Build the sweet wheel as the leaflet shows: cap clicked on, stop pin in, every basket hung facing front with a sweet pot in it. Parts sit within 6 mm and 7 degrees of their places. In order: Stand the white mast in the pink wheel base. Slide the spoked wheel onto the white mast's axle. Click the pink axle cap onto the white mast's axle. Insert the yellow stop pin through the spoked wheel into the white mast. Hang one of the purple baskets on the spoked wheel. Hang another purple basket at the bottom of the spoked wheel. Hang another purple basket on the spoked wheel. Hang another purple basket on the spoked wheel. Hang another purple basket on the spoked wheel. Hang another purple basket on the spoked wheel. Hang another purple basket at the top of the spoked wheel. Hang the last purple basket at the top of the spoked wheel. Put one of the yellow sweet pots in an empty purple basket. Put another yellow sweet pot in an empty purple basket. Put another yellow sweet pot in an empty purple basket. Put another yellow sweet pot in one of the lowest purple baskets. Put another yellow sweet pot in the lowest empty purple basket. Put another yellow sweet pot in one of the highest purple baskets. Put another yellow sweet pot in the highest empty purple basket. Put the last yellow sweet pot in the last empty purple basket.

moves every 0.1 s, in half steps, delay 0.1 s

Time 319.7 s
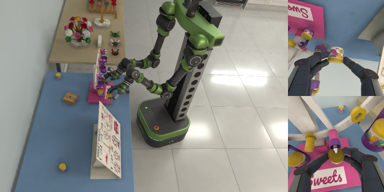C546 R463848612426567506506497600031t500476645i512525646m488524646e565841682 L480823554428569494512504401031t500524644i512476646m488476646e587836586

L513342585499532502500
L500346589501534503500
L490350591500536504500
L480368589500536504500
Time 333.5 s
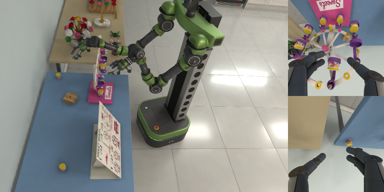C546 R393838671435567465547500412051t500465645i512534646m488534646e520822686 L479791581427566518480505402057t500537645i512464646m488464646e566825589

L527678509502480496500
L524688510502482496500
L521682508499484502500
L513668509497486505500
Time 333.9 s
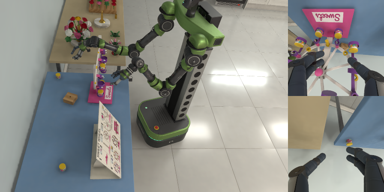C546 R393838671435567465547500412051t500465645i512534646m488534646e520822686 L483818582427568511491506401058t500538645i512463646m488463646e587836592

L504636506496490509500
L493596505495494511500
L489556504
L492528503
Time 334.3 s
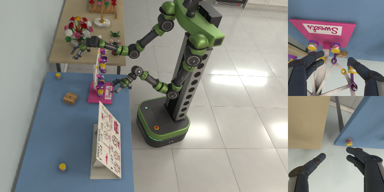C546 R393838671435567465547500412051t500465645i512534646m488534646e520822686 L483839583424565506496504400058t500538645i512463646m488463646e602841592

hold
L500504500
hold
hold
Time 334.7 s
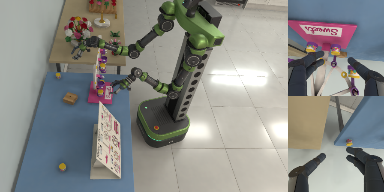C546 R393838671435567465547500412051t500465645i512534646m488534646e520822686 L482841583423564505496503400058t500538645i512463646m488463646e604841592

L511500496505496503500t500497500i500503500m500503500
L521500495513494505500t500496500
L543504490525488508500t500497500
L561506486539482511500t500495500i500504500m500504500
L579510481548476511500t500500501i500501500m500500501
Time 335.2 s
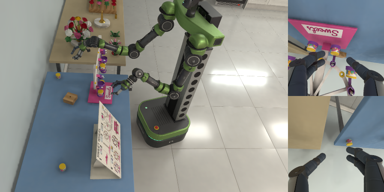C546 R392838671435567465547500412051t500465645i512534646m488534646e520822686 L485841582421561507499511401053t500535645i512465646m488465646e606841592

L587512479556472513500m500500501
L591512479559470512500t500502500
L590512481560468510500
L588510481558468509500
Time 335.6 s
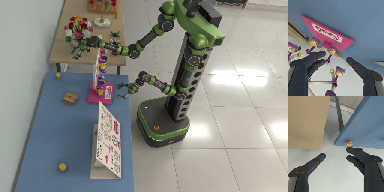C546 R393838671435567465547500412051t500465645i512534646m488534646e520822686 L498843579416553512512539409052t500535646i512466646m488466647e619842591

L581510482555468507500
L565508486545474505500
L550506489532480503500
hold
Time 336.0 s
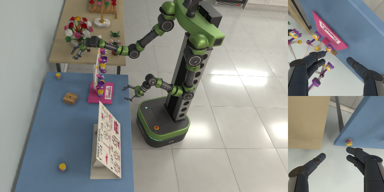C546 R393838671435567465547500412051t500465645i512534646m488534646e520822686 L509845577412547512523563426052t500535645i512466646m488466647e632841593

L517500497509494500500
L507500499
hold
hold
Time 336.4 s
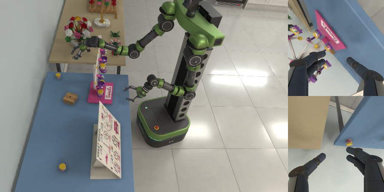C546 R392838671435567465547500412051t500465645i512534646m488534646e520822686 L512845576412546511526567430052t500535645i512466646m488466647e636841593

B501500500
B508496500
B522489501
B535481502
B543477502
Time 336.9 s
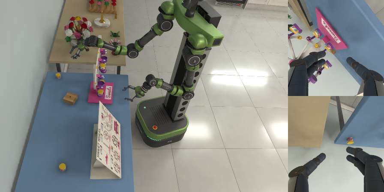C546 R388836671434567465547500412051t500465645i512534646m488534646e516822686 L507844576411545511525567430052t500535645i512466646m488466647e631841594

B543478501
B536482501
B522489501
L514494498501500503500
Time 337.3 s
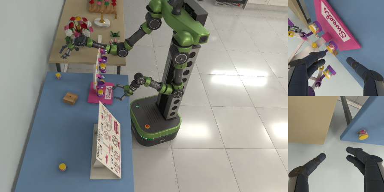C546 R366839672435568465547499412051t500465645i512534646m488534646e497822687 L486846578412546511527567430052t500535645i512466646m488466647e613841596

hold
hold
L498500499
hold
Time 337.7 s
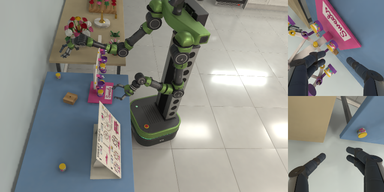C546 R368837672435567465547500412051t500465645i512534646m488534646e495822688 L488845578411545511526567431052t500535645i512466646m488466647e612841596

hold
hold
hold
hold
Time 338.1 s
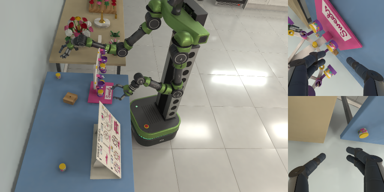C546 R367838672435567465547500412051t500465645i512534646m488534646e495822687 L487845578412545511526567431052t500535645i512466646m488466647e611841596

hold
hold
hold
hold
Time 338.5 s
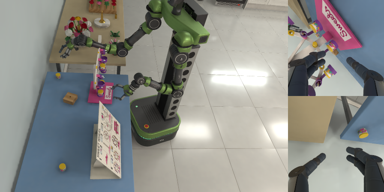C546 R367838672435567465547500412051t500465645i512534646m488534646e495822687 L487845578412545511526567431052t500535645i512466646m488466647e611841596

R505500489500498500500
R509504473500496500500
R514512442497490501500
R520518413497486501500
R527524386496482500500
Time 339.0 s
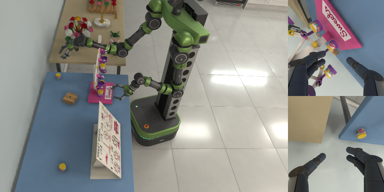C546 R368839669436567464549499413051t500465645i512534646m488534646e495822687 L487845578412545511526567431052t500535645i512466646m488466647e611841596

R532528368497478501500
R532530372499480502500
R525530389502482501500
R515528422504488502500
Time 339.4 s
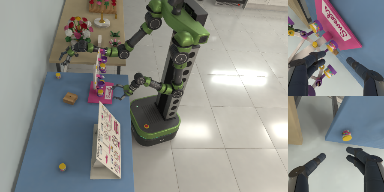C546 R372843650440567456557498418051t500465645i512534646m488534646e498823681 L487845578412545511526567431052t500535645i512466646m488466647e611841596

R504524453
R501518476
hold
hold
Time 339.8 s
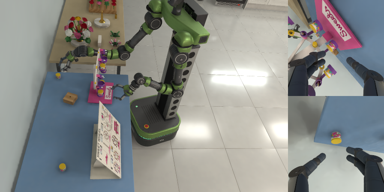C546 R373847640441567454561500421051t500465645i512534646m488534646e498823678 L487845578412545511526567431052t500535645i512466646m488466647e611841596

hold
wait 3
R499498502
hold
hold
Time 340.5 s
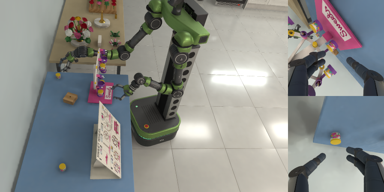C546 R373848640441567454562500421051t500465645i512534646m488534646e498823678 L487845578412545511526567431052t500535645i512466646m488466647e611841596

R501498503
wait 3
R499506497
R495518493
R486538484
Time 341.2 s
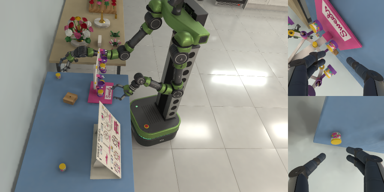C546 R373848640441567454562500421051t500465645i512534646m488534646e498823678 L487845578412545511526567431052t500535645i512466646m488466647e611841596

R479552480
R477556479
R480550481
R483538485
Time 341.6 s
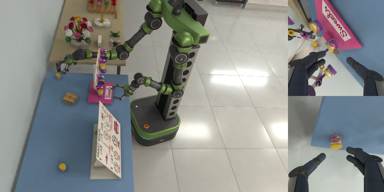C546 R370855638442567454562500421051t500465645i512534646m488534646e496821677 L487845578412545511526567431052t500535645i512466646m488466647e611841596

R488532487
R489526490
R491522491
hold
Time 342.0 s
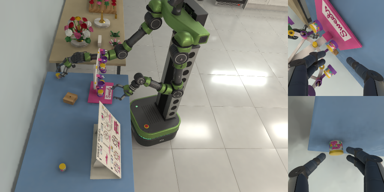C546 R367861635441567454562500421051t500465645i512534646m488534646e493818675 L487845578412545511526567431052t500535645i512466646m488466647e611841596

R497506496
hold
Rt500504500i500496500m500496500
Rt500511500i500489500m500489500
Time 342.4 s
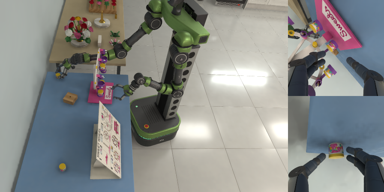C546 R366863635441567454562500421051t500465645i512534646m488534646e491817674 L487845578412545511526567431052t500535645i512466646m488466647e611841596

Rt500505499i500496499m500496499
Rt500501500i500498500m500498500
Rt500504500i500496500m500495500
Rt500503501i500496501m500496501
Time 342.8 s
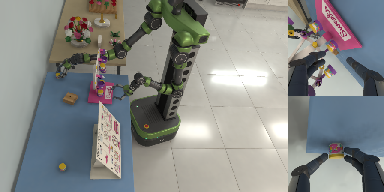C546 R366863635441567454562500421039t500472645i512528646m488528646e491817674 L487845578412545511526567431052t500535645i512466646m488466647e611841596

Rt500504500m500496500
Rt500505499i500497499m500496499
Rt500513496i500491497m500490497
Rt500517494i500487496m500487496
Rt500514495i500489497m500489497
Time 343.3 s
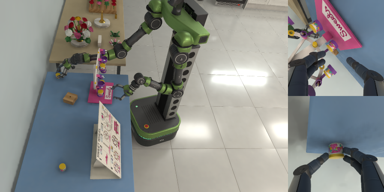C546 R366863635441567454562500421032t500475645i512525646m488524647e491817674 L487845578412545511526567431052t500535645i512466646m488466647e611841596

Rt500514496i500488497m500488497
Rt500512496i500489497
hold
Rt500512497
Rt500511497m500489497
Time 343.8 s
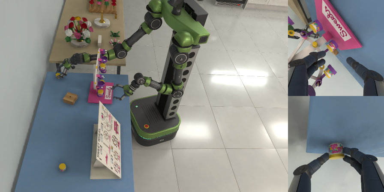C546 R366863635441567454562500421031t500476644i512524646m488524646e491817674 L487845578412545511526567431052t500535645i512466646m488466647e611841596

Ri500490497
R502496501
R502484501 L510502503504498500500
R501468503 L519504507511494501500
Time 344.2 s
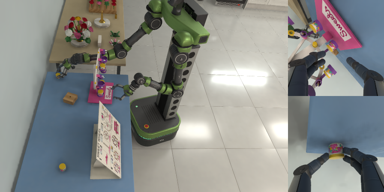C546 R366863635442567454562500421031t500476645i512524646m488524646e491817674 L487845578412545511526567431052t500535645i512466646m488466647e611841596

R497440510500502496500 L538510513523490503500
R493412519498502490500 L555514519535484507500
R484378535499506488500 L570520525545478505500
R478354547500506491500 L580524528551474506500
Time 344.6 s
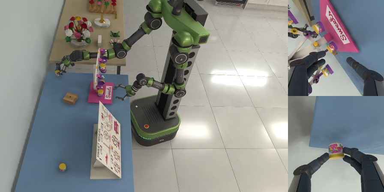C546 R366854636443568455561498421031t500476645i512524646m488524646e491816675 L492847580410543511528576441052t500535645i512466646m488466647e616840597

R473338558501508494500 L582524528555474503500
R471330566502510496500 L576522527551474501500
R472328569501510498500 L561516522542480501500
R473328571500510500500 L544512516531484500500
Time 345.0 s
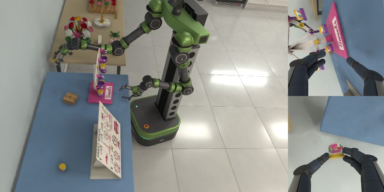C546 R361830645443570458557496418031t500476645i512524646m488524646e485811676 L504850584408538510533589468052t500535645i512466646m488466647e630835601

R474328572501510503500 L527506509
R476328573501510503500
R480328575502510501500
R482326574503510499500
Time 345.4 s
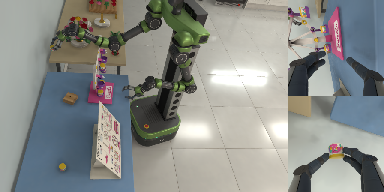C546 R357805656440570461552497415031t500476645i512524646m488524646e477802679 L508851585408537509535591479052t500535645i512466646m488466647e636832603

R486326576503508495500
R490328576499510488500
R498338573491514478500
R508352567479522467500
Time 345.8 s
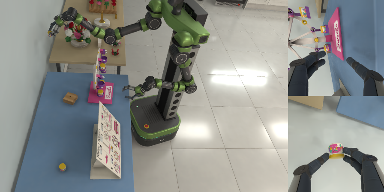C546 R354779668441572464548496412031t500476645i512524646m488524646e468788682 L508851586408537509535591479052t500535645i512466646m488466647e637832603

R517380556468528461500
R523406543460534459500
R525430531456540459500
R527444523455544461500
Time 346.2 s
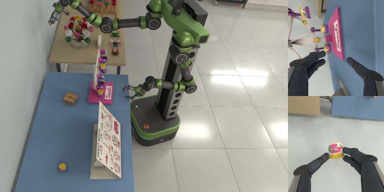C546 R356761676450577460532473409031t500476645i512524646m488524646e460766687 L508851586408537509535591479052t500535645i512466646m488466647e637832603

R528454516455546461500
R527460514457546462500
R524468510463542467500
R521474508472534475500
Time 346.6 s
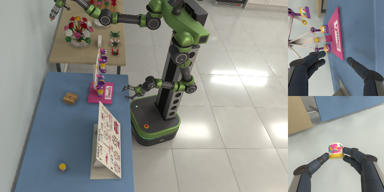C546 R360754679455576453502448414031t500476645i512524646m488524646e458751692 L508851586408537509535591479052t500535645i512466646m488466647e637832603

R515484505483522485500
R510490503
R506494501496504495500
hold
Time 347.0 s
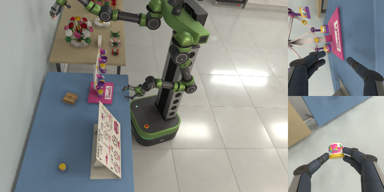C546 R361752679455575451487441421031t500476645i512524646m488524646e458744694 L508851586408537509535591479052t500535645i512466646m488466647e637832603

hold
hold
hold
B500503499
B501508498
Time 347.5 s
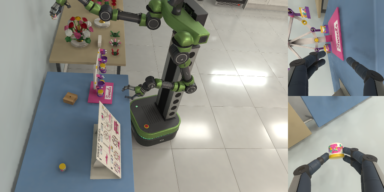C546 R362752679456575451487440421031t500476645i512524646m488524646e458743694 L508851586408537509535591479052t500535645i512466646m488466647e637832603

B502515496
B502521495
B502528493
L504500497 B503533492
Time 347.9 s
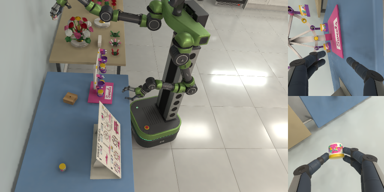C546 R363752677456575451486440421031t500476645i512524646m488524646e460743690 L509851581408537510535591479052t500535645i512466646m488466647e638832597

B504539491
B505544489
B506549488
B506553487
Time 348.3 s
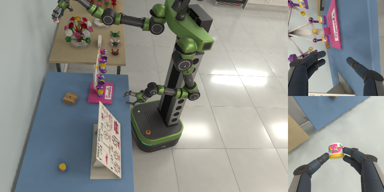C546 R369752668454575452484440422031t500476645i512524646m488524646e466743678 L512851568408537512534591478052t500535645i512466646m488466647e641832581

B506558486
B507562484
B507566483
B508569483
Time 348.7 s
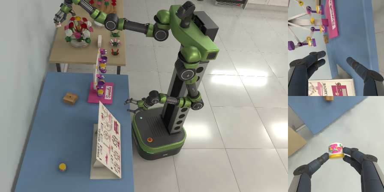C546 R376752654452575454481440422031t500476645i512524646m488524646e473743661 L515851549408537516533591476052t500535645i512466646m488466647e644832556

B508571483
B508573482
B508575481
B509576481
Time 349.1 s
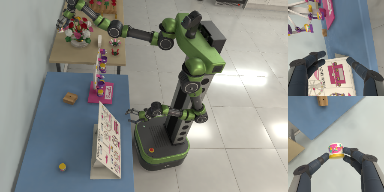C546 R384752636450575457477440423031t500476645i512524646m488524646e482743638 L518851524409537520532591475052t500535645i512466646m488466647e647832525

B509576481
B509576481
B508576481
R502498499 B508575482
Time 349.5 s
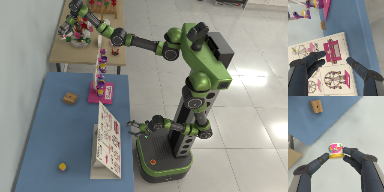C546 R392752617448575459473440425031t500476645i512524646m488524646e490743613 L519851498411537525530591473052t500535645i512466646m488466647e648832491

B508573482
B508571482
B508568483
B508565484
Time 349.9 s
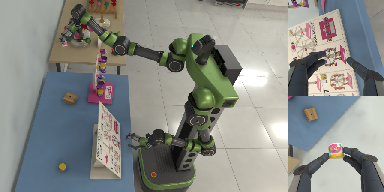C546 R399752597446575462469440426031t500476645i512524646m488524646e496743589 L519851472412537530529591472052t500535645i512466646m488466647e648832459

B507562485
B506558485
B506554486
B505549488
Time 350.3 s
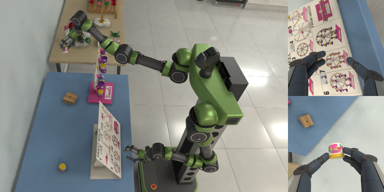C546 R403752581444575465465440428031t500476645i512524646m488524646e500743568 L518852450414537534528591470052t500535645i512466646m488466647e646832431

B504544489
B504539490
B504533492
B503527494
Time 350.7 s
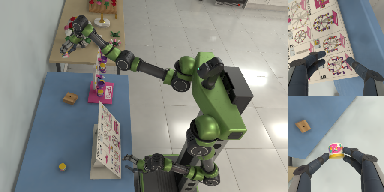C546 R406752569443575467463440429031t500476645i512524646m488524646e503743553 L517851434415537537527591470052t500535645i512466646m488466647e644832411

B502521495
Rt500510498 B501515496
B501509498
hold
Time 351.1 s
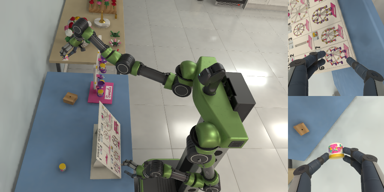C546 R407752562442575468462440429031t500476645i512524646m488524646e504743545 L516852426415537538526591469052t500535645i512466646m488466647e643832401

Rt500511497i500491498m500490497
Ri500492498m500491497
Rt500510497
hold
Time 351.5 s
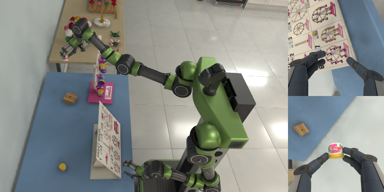C546 R407752562442575468462440430032t500475645i512524646m488524646e504743545 L516851426415537538526591469052t500535645i512466646m488466647e643832400

Ri500493498
hold
hold
L499496490505494497500
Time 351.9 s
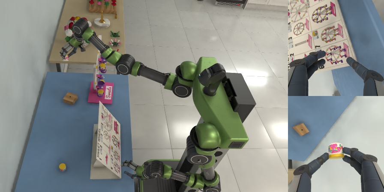C546 R408752562442575468462440430032t500475645i512524646m488524646e504743545 L516851426415537538526591469052t500535645i512466646m488466647e643832400

L495494475509486493500
L489488452518470488500
L479482430526458486500
L468478415535448483500
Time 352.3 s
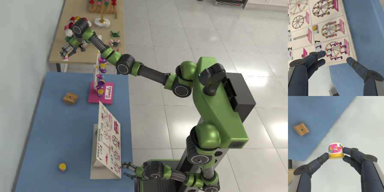C546 R408752562442575468462440430032t500475645i512524646m488524646e504743545 L515850422414538533532592477052t500535645i512466646m488466647e642832402

L453476406541444484500
L434478410548444487500
L418480420554448489500
L402484434560454490500
